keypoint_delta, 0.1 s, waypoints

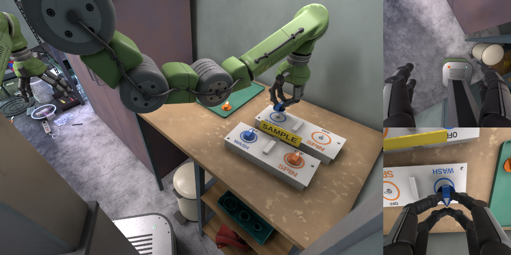R 297 432 556, -1 100 0, -67 -1 74, 7, tips 18 -12 145, 18 10 146, -18 4 145, -18 -5 145. L -587 417 645, 0 100 0, 99 0 13, 126, tips 18 74 147, 18 -74 147, -18 -74 147, -18 74 147. Base. Camera 524, -4 70 72, 100 5 0

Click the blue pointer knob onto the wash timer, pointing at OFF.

R504511496497500505506501495t501536475i500452458m500455457r500545457 L500500501 B500500500
